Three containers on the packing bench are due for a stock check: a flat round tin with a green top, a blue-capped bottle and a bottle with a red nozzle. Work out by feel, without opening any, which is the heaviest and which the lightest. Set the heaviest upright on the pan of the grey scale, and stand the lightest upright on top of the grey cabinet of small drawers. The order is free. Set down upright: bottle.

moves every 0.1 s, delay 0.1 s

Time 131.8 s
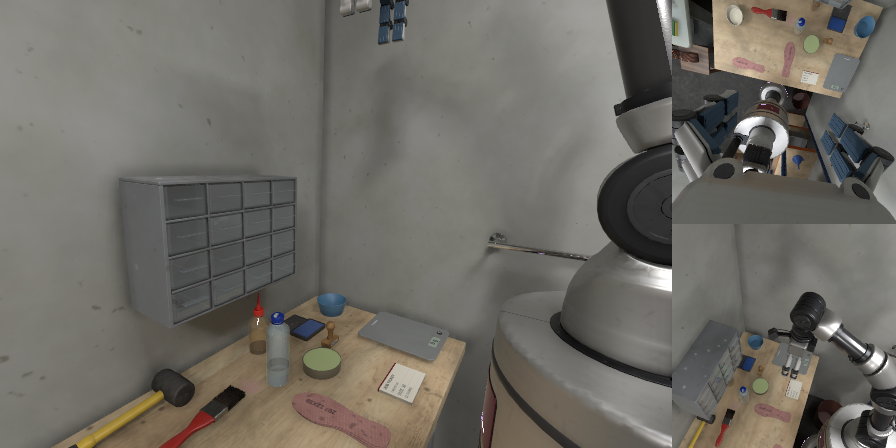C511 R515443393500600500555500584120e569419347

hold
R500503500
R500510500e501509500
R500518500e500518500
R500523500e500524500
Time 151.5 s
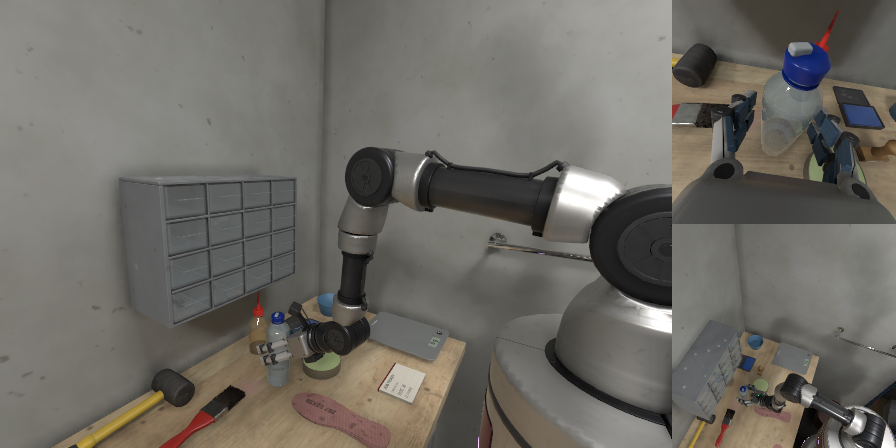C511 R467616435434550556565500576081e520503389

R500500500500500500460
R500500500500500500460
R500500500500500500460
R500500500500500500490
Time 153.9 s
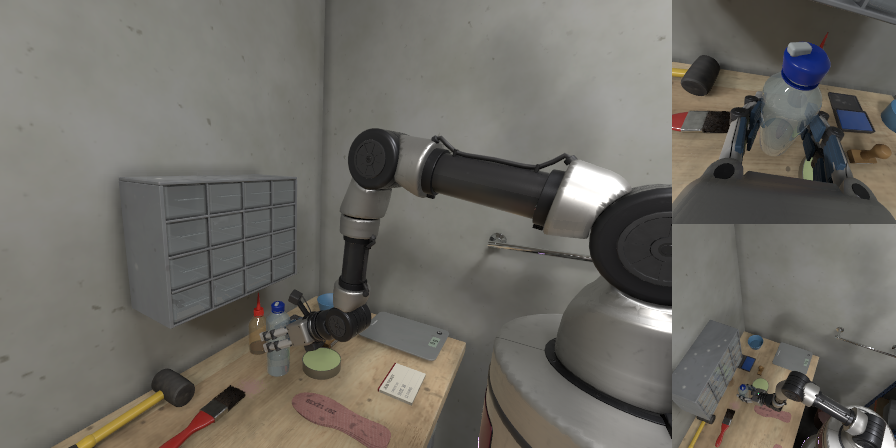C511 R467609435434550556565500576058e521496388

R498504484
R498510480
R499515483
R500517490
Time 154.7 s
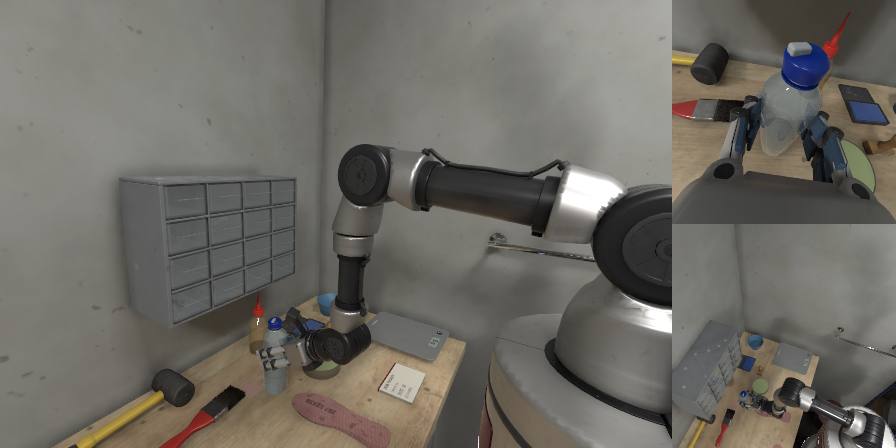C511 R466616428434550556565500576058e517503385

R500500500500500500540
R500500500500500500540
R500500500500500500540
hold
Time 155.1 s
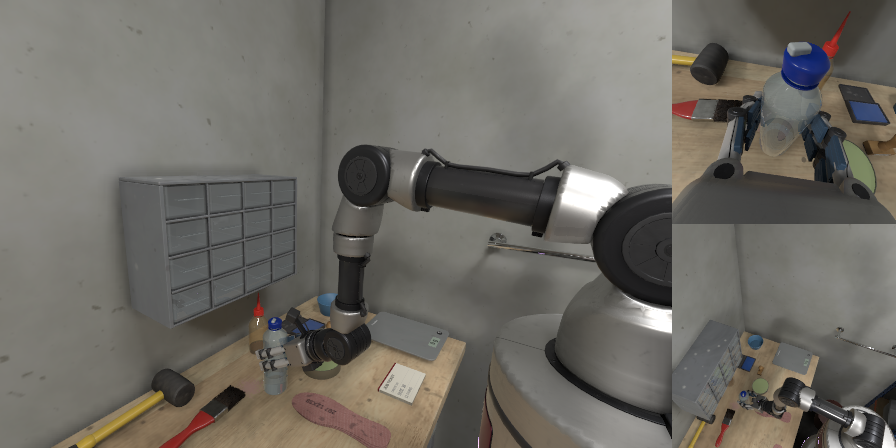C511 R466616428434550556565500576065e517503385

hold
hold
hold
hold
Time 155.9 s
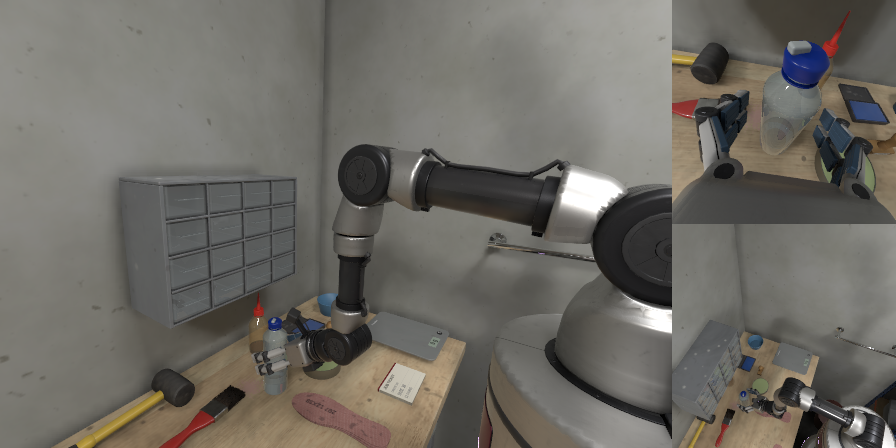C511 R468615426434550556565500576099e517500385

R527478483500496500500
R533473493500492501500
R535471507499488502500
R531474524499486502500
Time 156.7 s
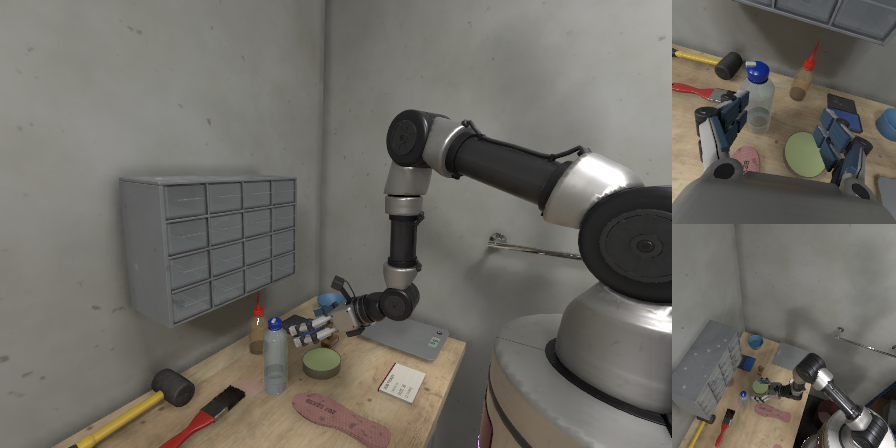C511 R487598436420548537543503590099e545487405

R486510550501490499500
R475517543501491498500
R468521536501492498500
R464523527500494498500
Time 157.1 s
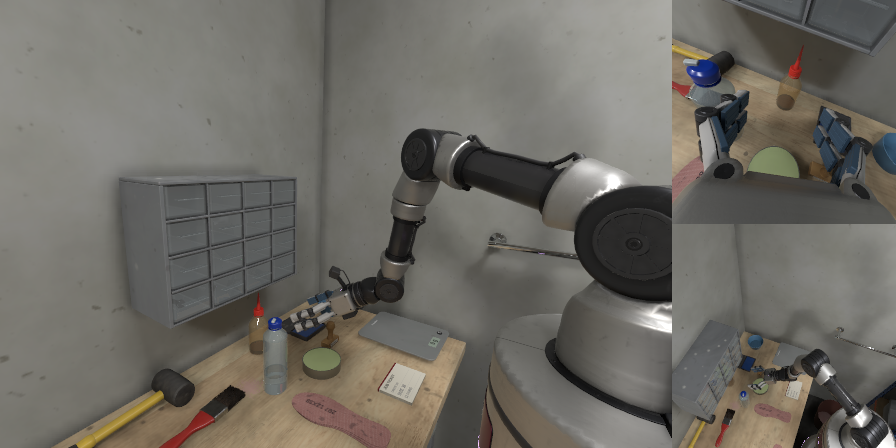C511 R481602453416548527531501595099e548495409

R464523519500496498500
R467520511501498499500
R471517507501499499500
R477513505
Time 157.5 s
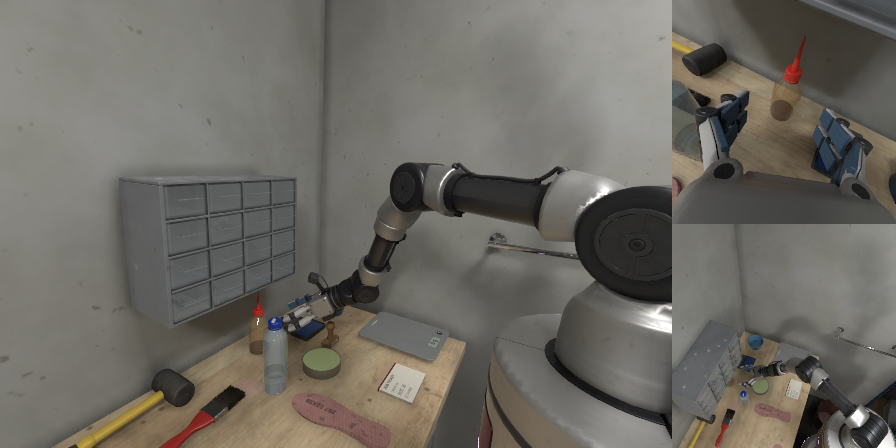C511 R466612462416550520524500597099e542513409

R483510504
R490506502
hold
hold
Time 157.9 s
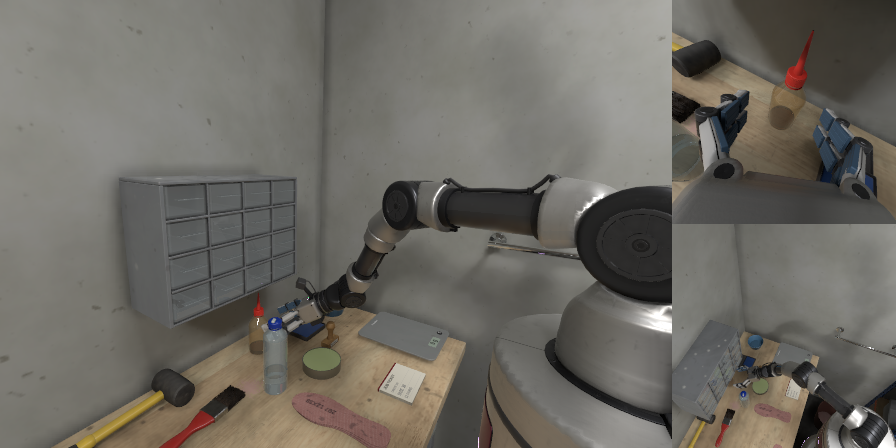C511 R460615463416550520523500597099e540518407

hold
R494502504
R488505508
R482510510
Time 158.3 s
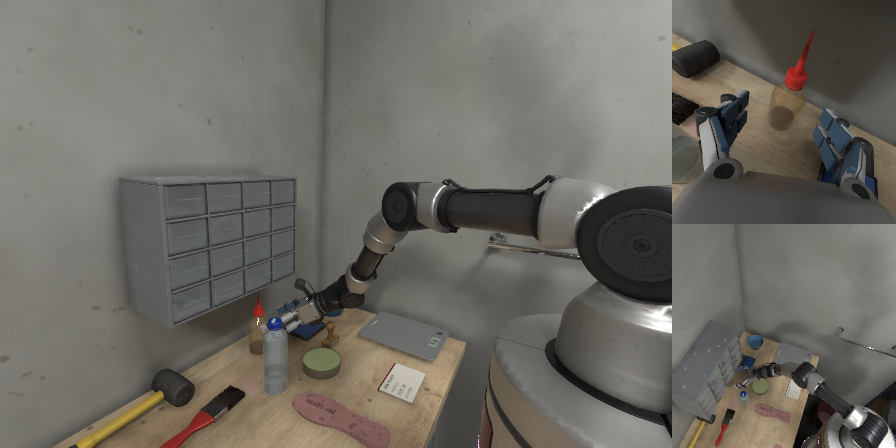C511 R459615464416550521524500597099e540519407

R479513509
R479513507
R481511506
R485509505
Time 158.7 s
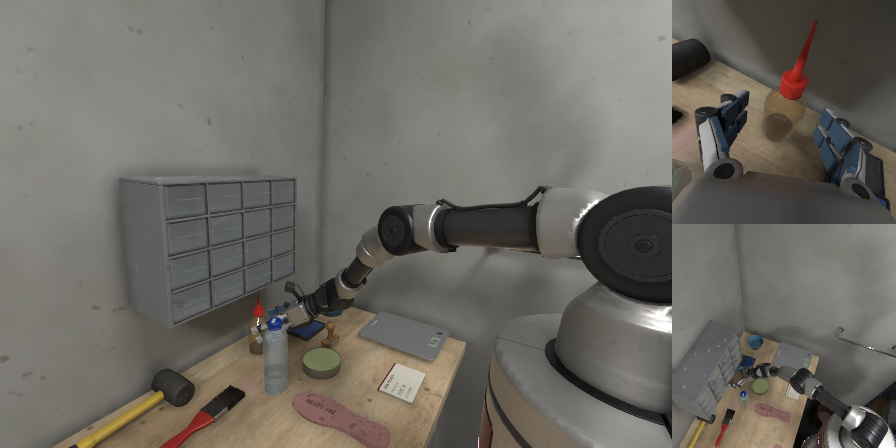C511 R451620467416550520523500597099e538531404

R489507503
R493503501
R497501501
hold
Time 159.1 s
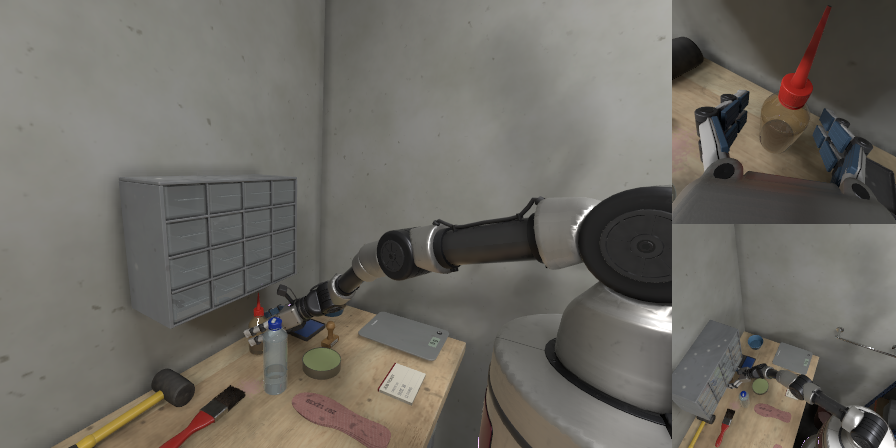C511 R446623468416550520524500597099e538541401

hold
hold
R500501499500500500460
R500500499500500500460
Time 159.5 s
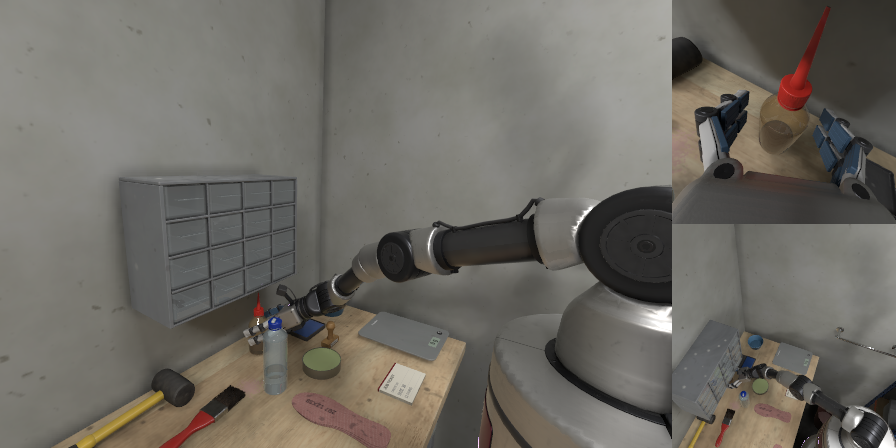C511 R446623468416550521524500597099e538542401

R500500500500500500460
R500499500500500500460
R500500500500500500460
R500500500500500500460
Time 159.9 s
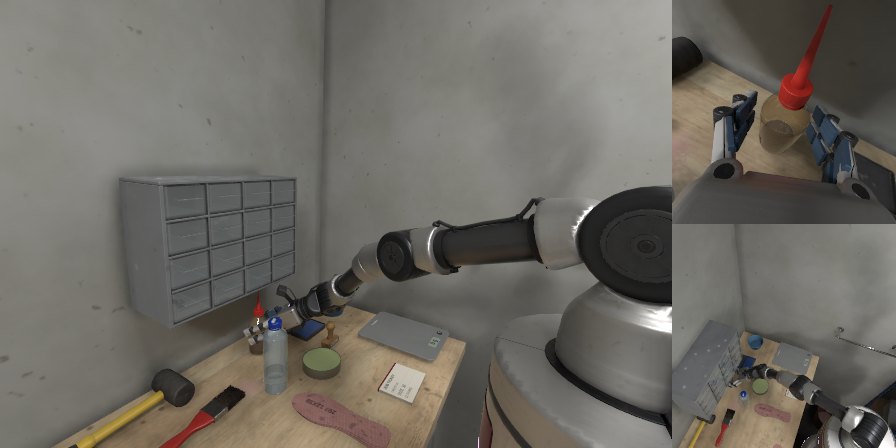C511 R446623468416550521524500597076e538541401

R500500500500500500460
R500500500500500500460
R500500500500500500490
R500500500500500500490
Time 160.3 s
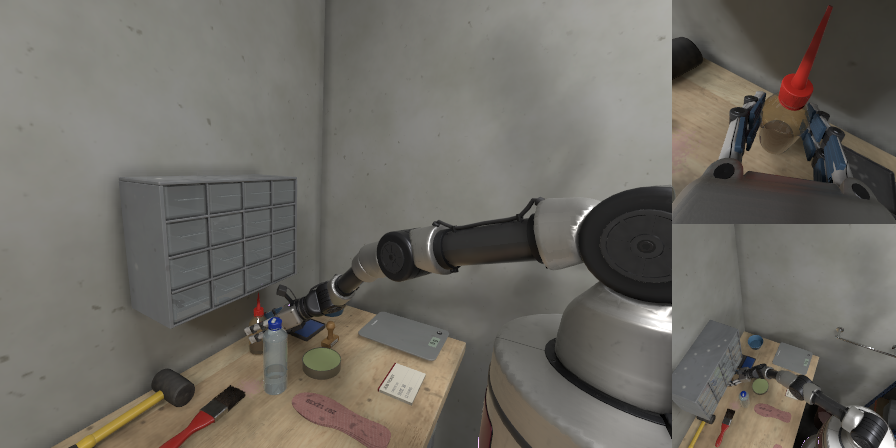C511 R446623468416550521524500597059e538541401

R500500500500500500490
hold
hold
hold
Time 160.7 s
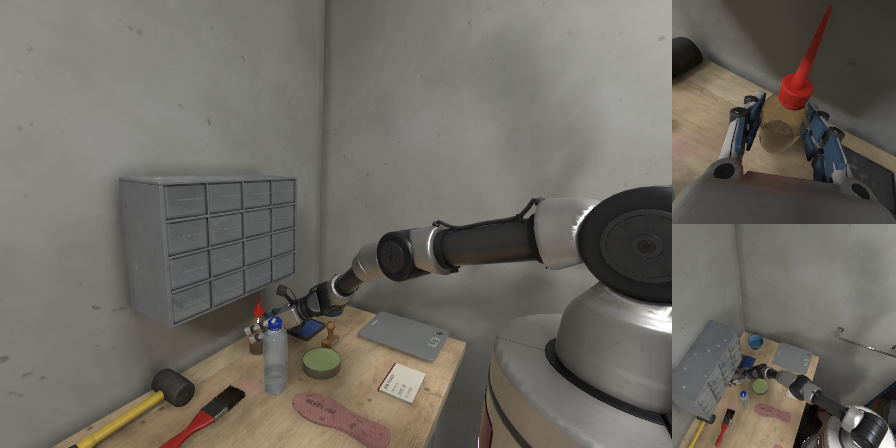C511 R446623468416550521524500597059e538541401

hold
R500495500
R500489500
R500486501
R500488500
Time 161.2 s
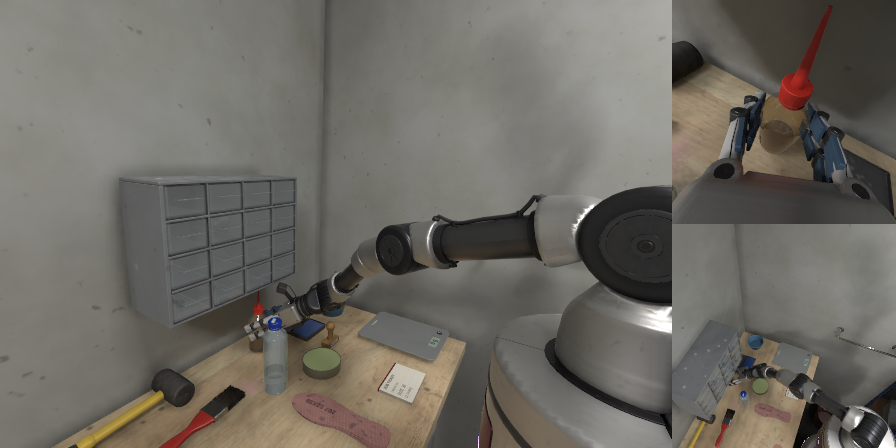C511 R446619468416550521524500597059e537536402

hold
hold
R500500499
hold
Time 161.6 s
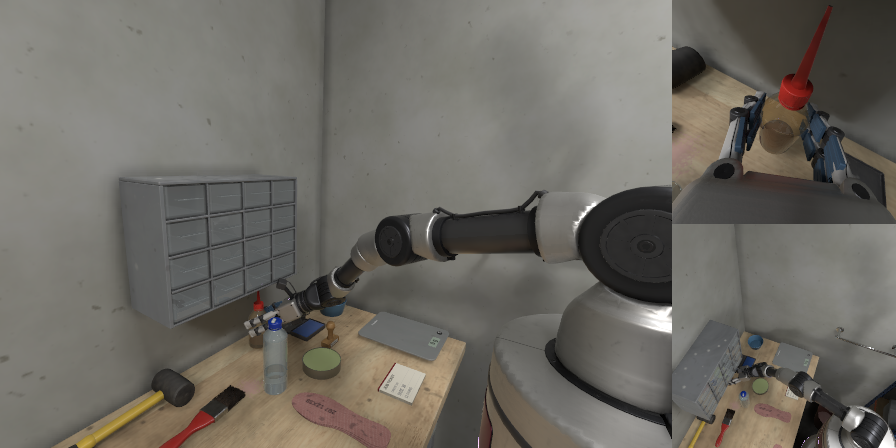C511 R446618468416550521524500597059e537534403

hold
hold
hold
hold
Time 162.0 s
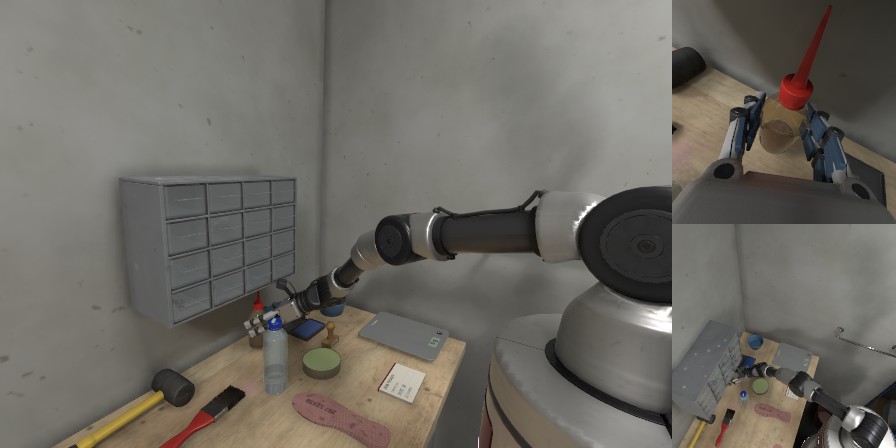C511 R446618468416550521524500597059e537534403

hold
hold
hold
R510500495500497500500
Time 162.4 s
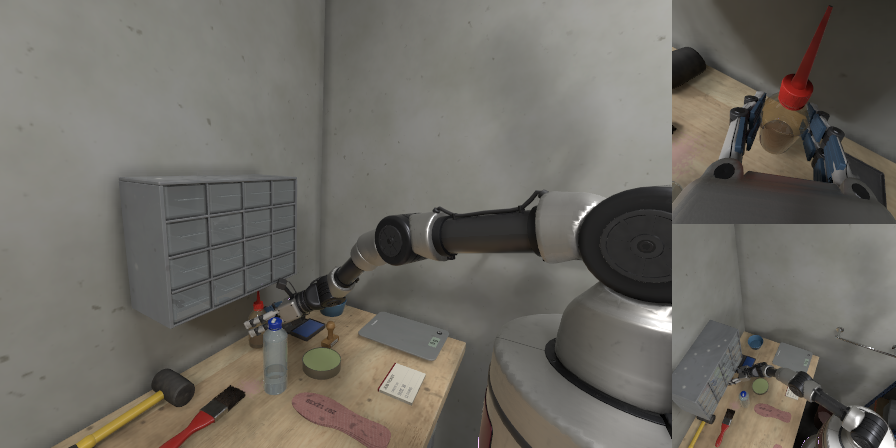C511 R446618468416550521524500597059e537534403

R521499490500495500500
R532498484500493500500
R539496480500492500500
R542493478499492500500
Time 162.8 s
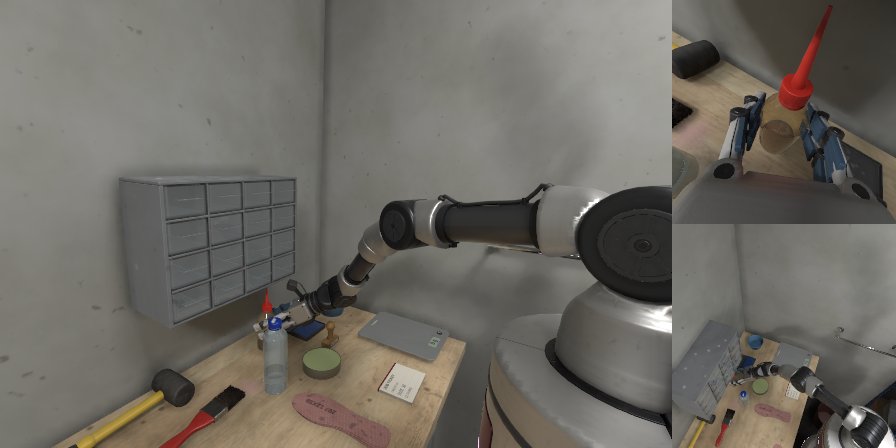C511 R457617463415550514516499599059e541524407

R542489479499493500500
R543481478500495500500
R543474478500497500500
R541466479
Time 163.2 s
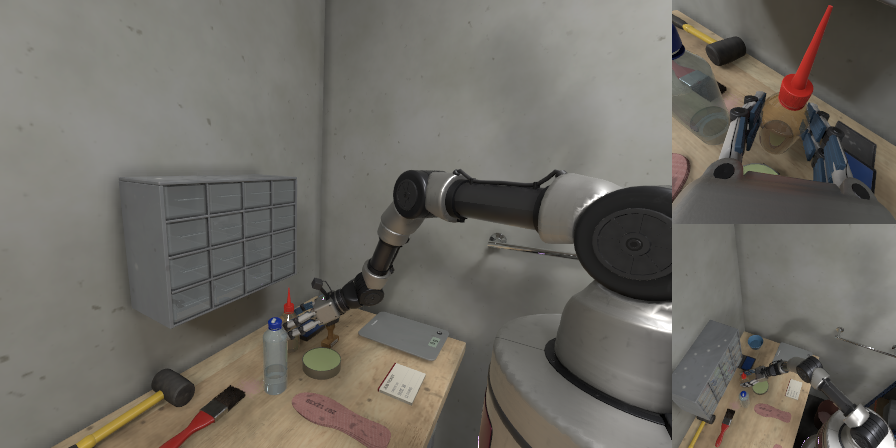C511 R475610455414550509510499600059e548507411

R538461480499500500500
R533455482499503500500
R526450484499506500500
R517446488500508500500
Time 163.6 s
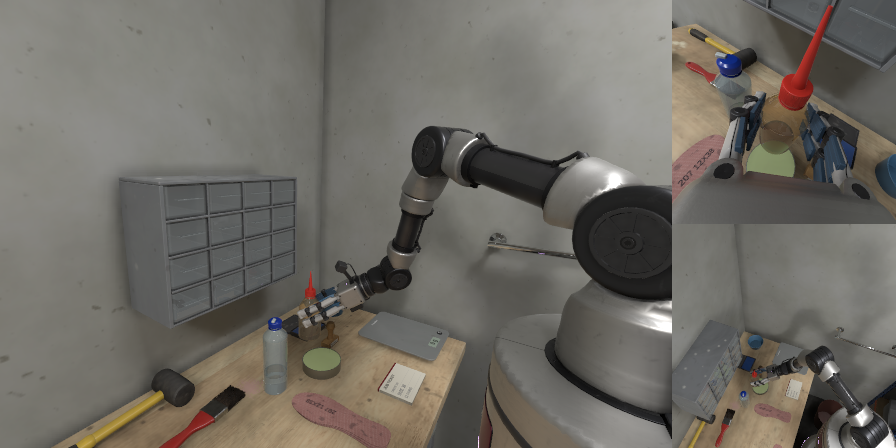C511 R487596449414550511513500599059e554491411

R510444492500510500500
R503442495500511500500
R498441496500512501500
R494442498500513500500
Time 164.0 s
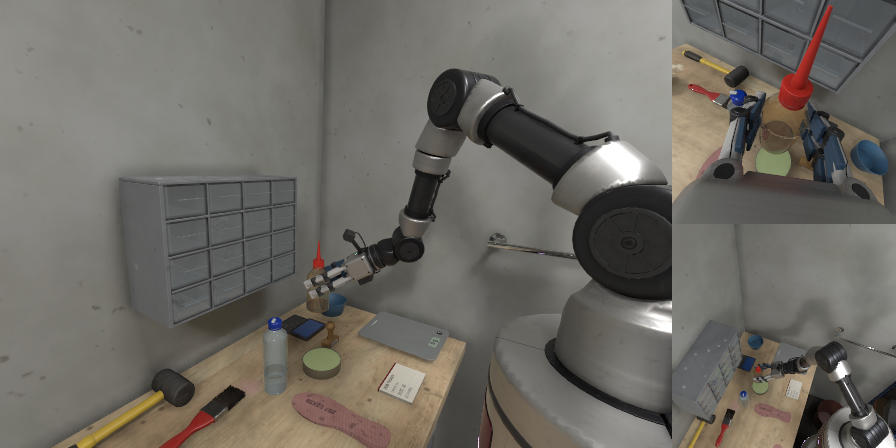C511 R491573446417550524527500596059e558468402

R492441499500514500500
R490442500500513500500
R489442500500513501500
R488443500500513500500
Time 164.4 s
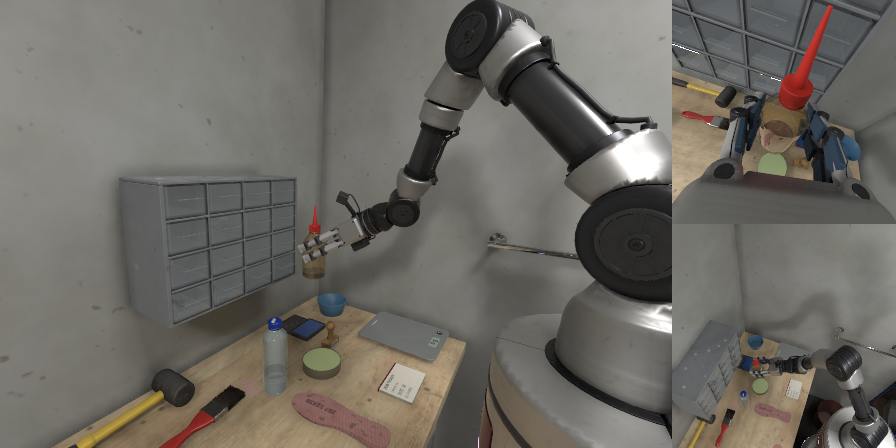C511 R487547445424550541547500588059e559446380

R488443501500513500500
R488442501500513500500
R487442501500512501500
R487443502500510501500
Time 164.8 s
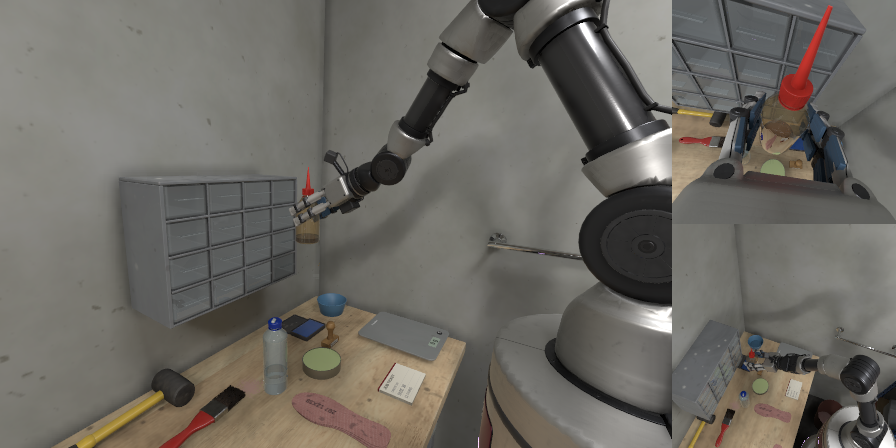C511 R482524445432550554562500578059e563436363

R486444503500509500500
R485444504501507500500
R483444504501506500500
R480445506501505501500
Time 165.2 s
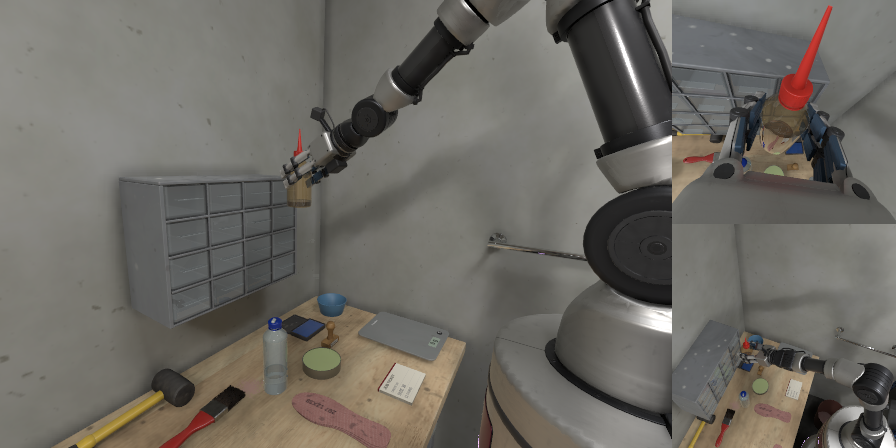C511 R477504446438550560570500572059e566432356

R476447509
R469454514
R463461519
R457471523500498500500
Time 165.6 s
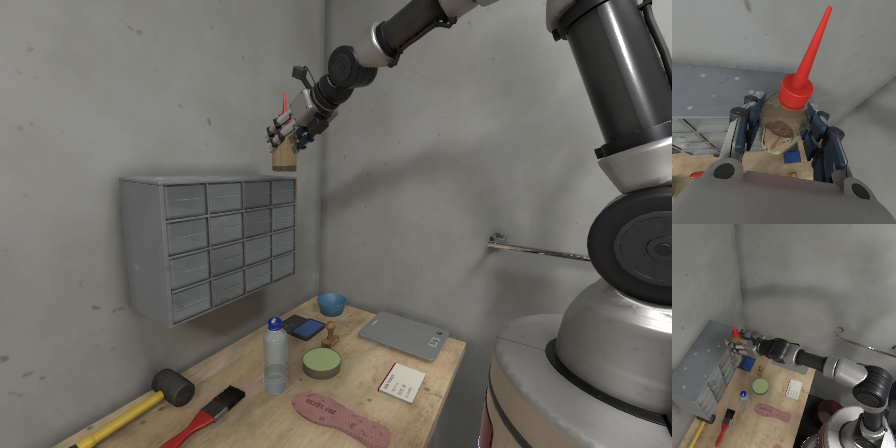C511 R464482451440550562572500569059e561433356

R453479525501497501500
R453491525501496501500
R456502523501496501500
R466514518501496501500
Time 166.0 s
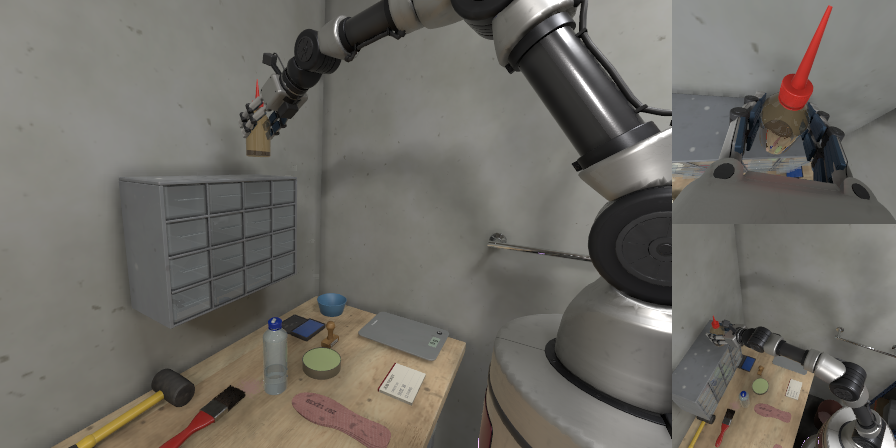C511 R448477459438551560569500572059e551441365

R478523513501497501500
R490524507
R497520503
R500512501
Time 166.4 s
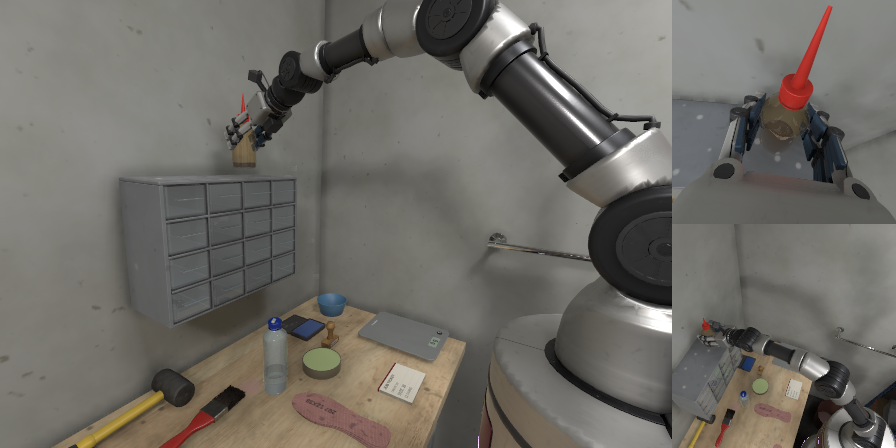C511 R439486463435550558567500574059e542449372

hold
hold
hold
R500501500
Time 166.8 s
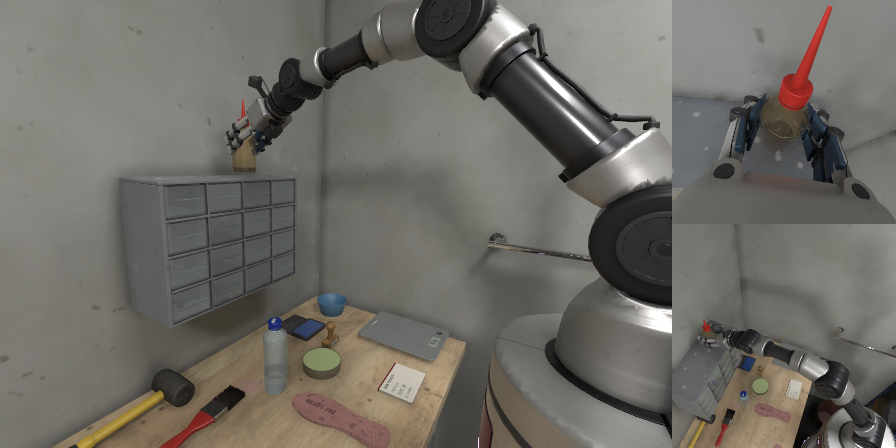C511 R440488464435550558567500574059e542450372

R500503500
R500505500
R500506500
R500506500
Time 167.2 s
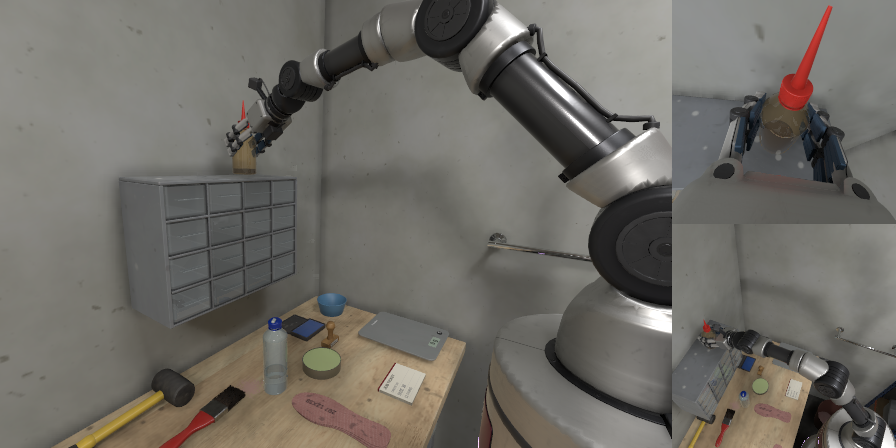C511 R439489464435549558567500574059e542450372

R500506500
R500506500
R500500500
hold
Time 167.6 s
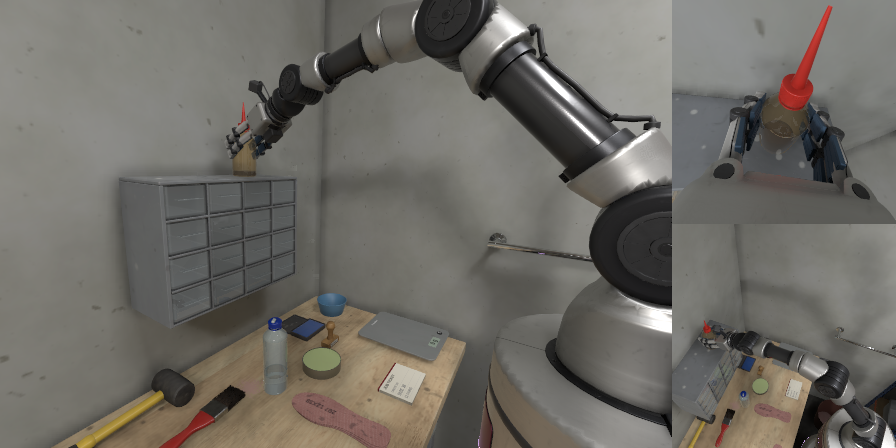C511 R440490463435549558567500574059e542450372

hold
hold
hold
hold
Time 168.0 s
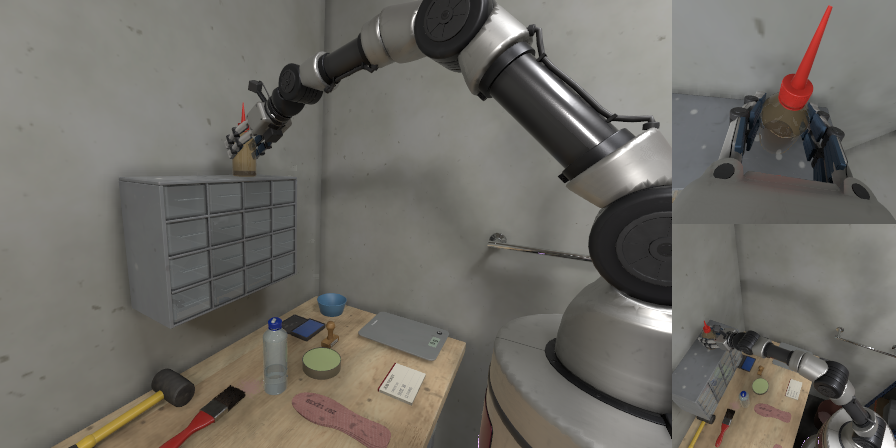C511 R439490464435550558567500574059e542450372

R500500500500500500540
R500500500500500500540
R500500500500500500540
R500500500500500500540
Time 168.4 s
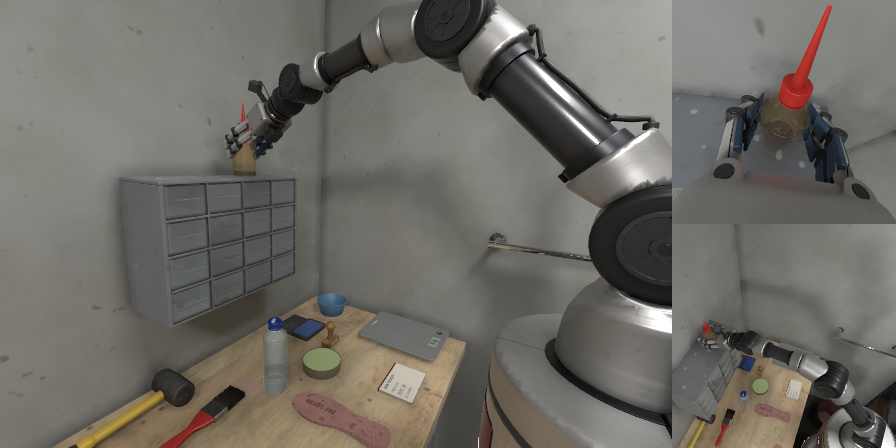C511 R439490464435550558567500574068e542450372

R500500500500500500540
R500500500500500500539
hold
hold
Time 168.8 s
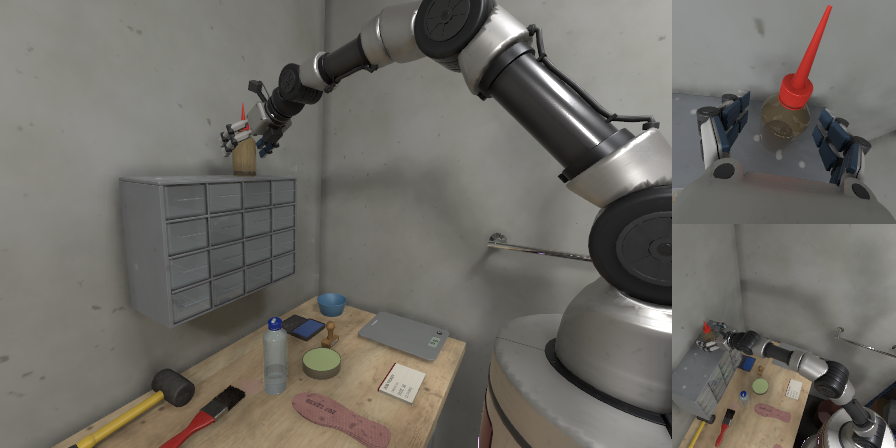C511 R439490464435550558567500574102e542450372

hold
hold
hold
R505496495
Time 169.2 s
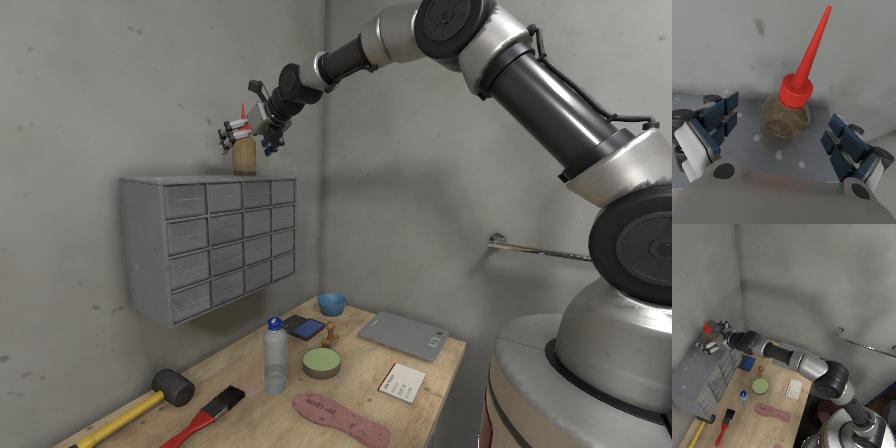C511 R439490464435550558567500574120e542450372

R512491489
R523486480499500499500
R531488474498500498500
R537502473496500496500
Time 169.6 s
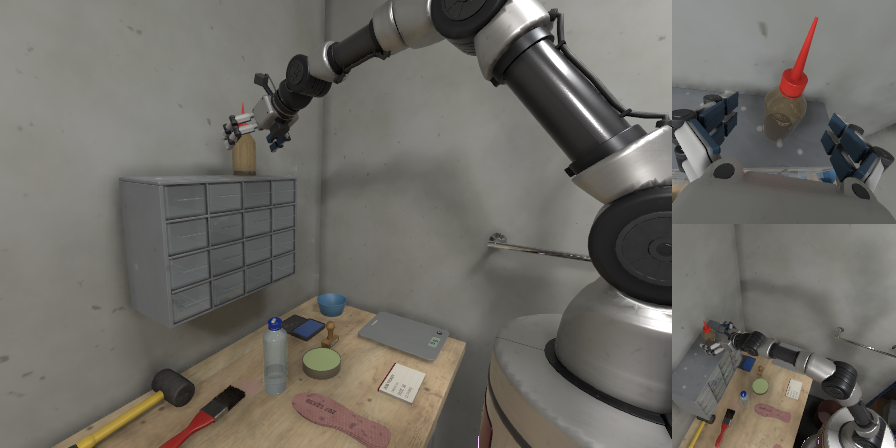C511 R446486458436550558567500574120e546445368

R540522475494501494500
R538538481492502492500
R534547486491502491500
R529552490491502490500
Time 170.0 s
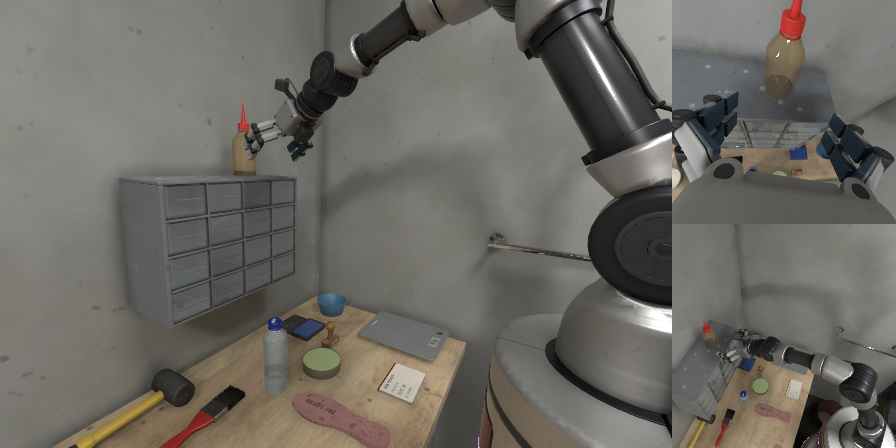C511 R463498449442561554568500573120e557436360

R527556493491502490500
R524556495491502491500
R522556497491502492500
R520557498491502492500
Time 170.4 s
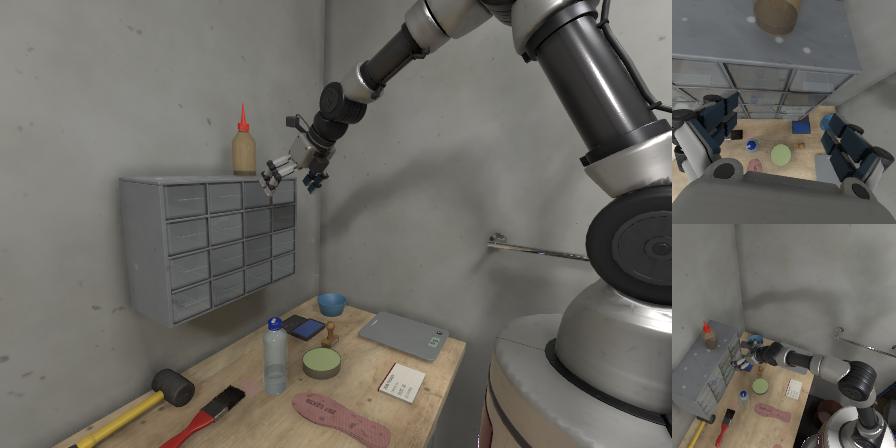C511 R472517447451573548570500572120e557437362

R518557499492503492500
R517558500492503492500
R516558500492503492500
R516558501492502493500
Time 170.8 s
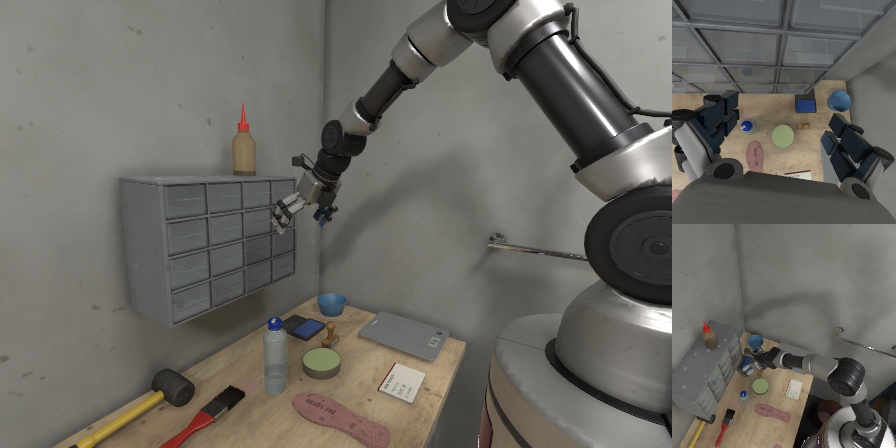C511 R479541447461583541573500569120e552442369

R516557501492502493500
R516557501492502494500
R515556501493502494500
R514557501493503494500
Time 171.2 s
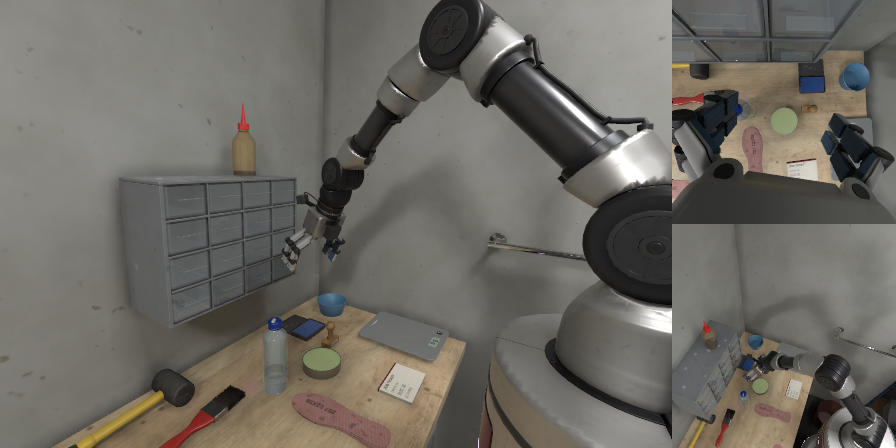C511 R485564447470590532574500567120e546451378

R514557501493503494500
R513558501493502494500
R513557501494502495500
R513557501495502495500
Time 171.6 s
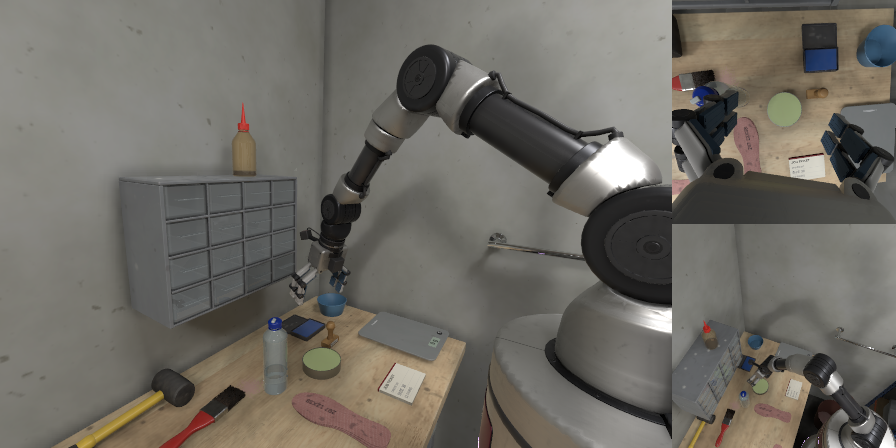C511 R491588448479595524577500564120e540465388

R512558501495502496500
R508557501495502497500
R506555502496502497500
R503548502
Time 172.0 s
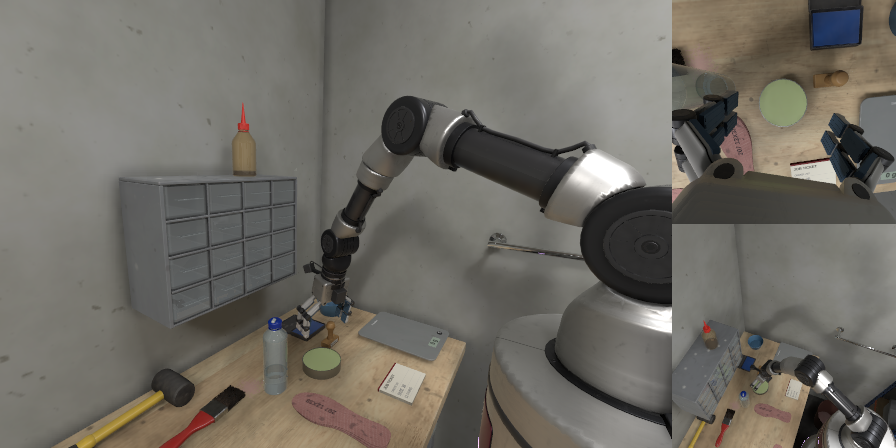C511 R495611449485597518578501562120e536481397

R501540502499500499500
R499531502
R499524502
R499515501
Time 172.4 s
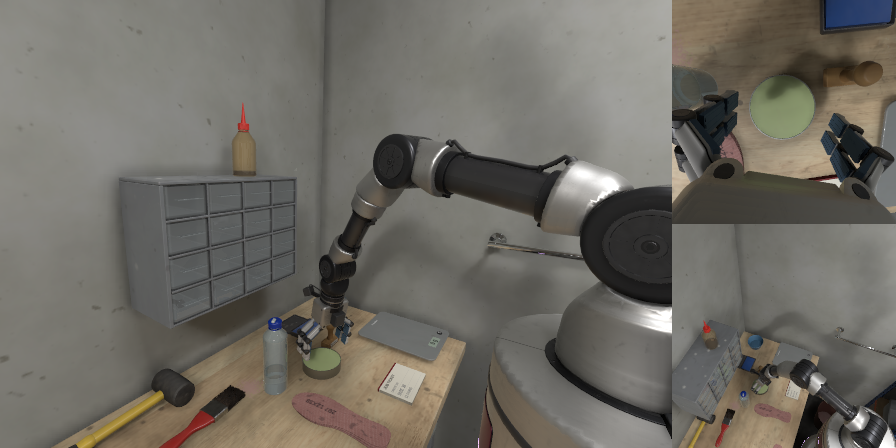C511 R495627450487598516579500562120e533499401

hold
R500501501
R500500500
hold
R500503500
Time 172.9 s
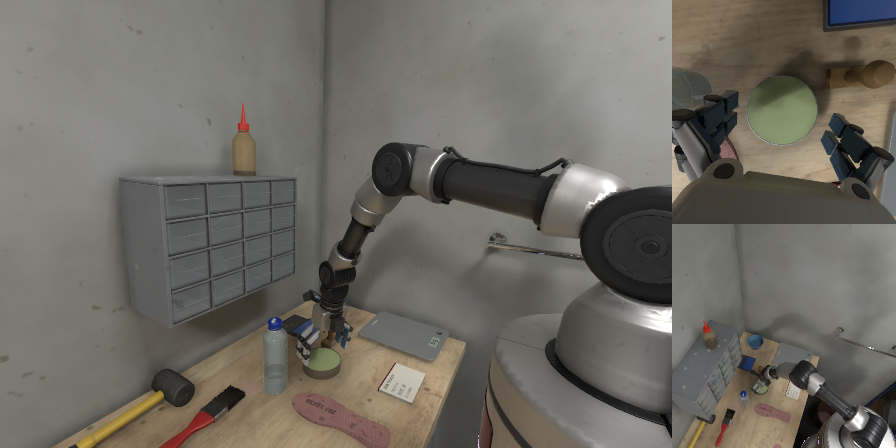C511 R495629450487598516579500562120e533500401

R499512501
R498520501
R497521502
R498516502
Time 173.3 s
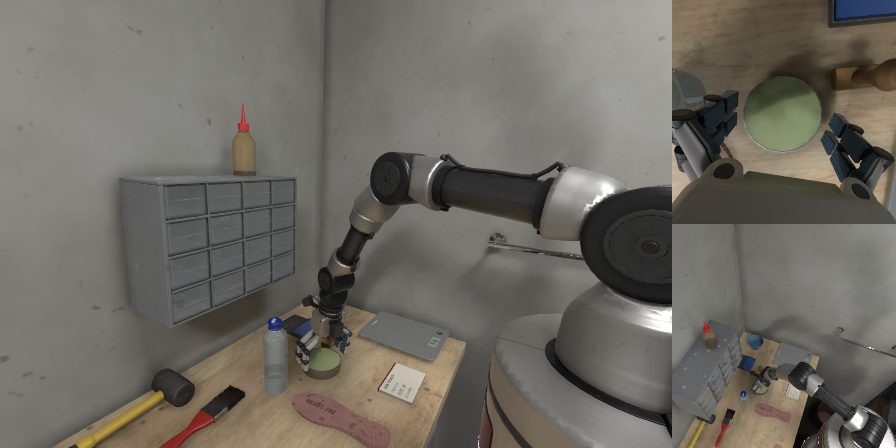C511 R494635450487598516579500562120e533506402

R500508501
R500503500
R500500500
hold
R500500500500500500460
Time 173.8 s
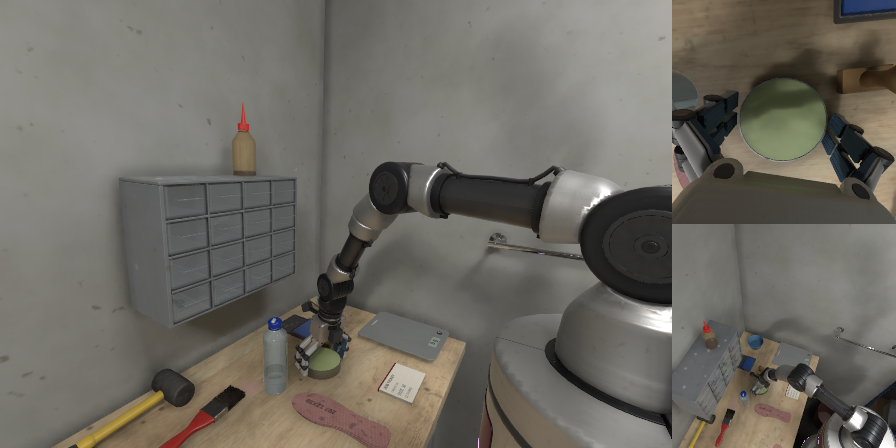C511 R494638450487598516579500562120e533509402

R500500500500500500460
R500500500500500500460
R500500500500500500460
R500500500500500500460
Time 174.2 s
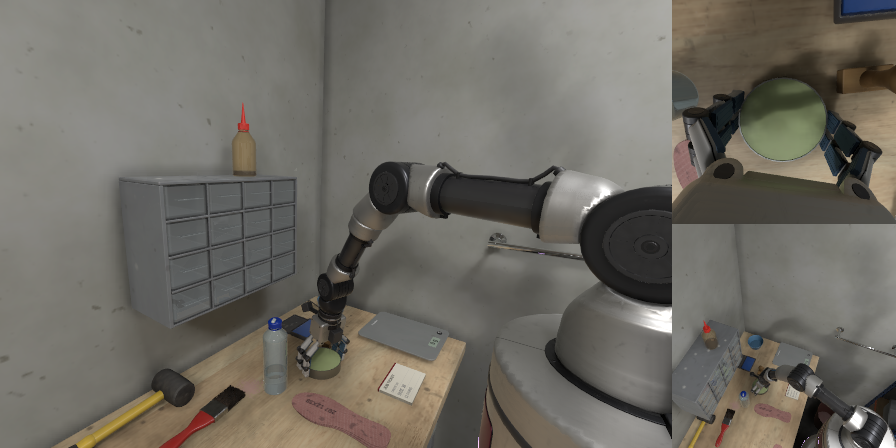C511 R494638451487598516579500562108e533509402

R500500500500500500490
R500500500500500500490
R500500500500500500490
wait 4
R501489499
R504478499
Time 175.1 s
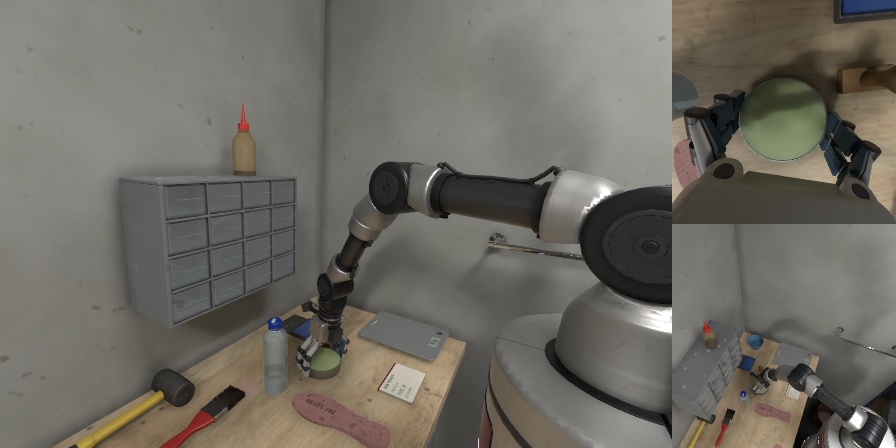C511 R494637450487598516579500562108e533508402

R512466502500502500500
R525463504500505500500
R538466510500507500500
R546474515500509500500
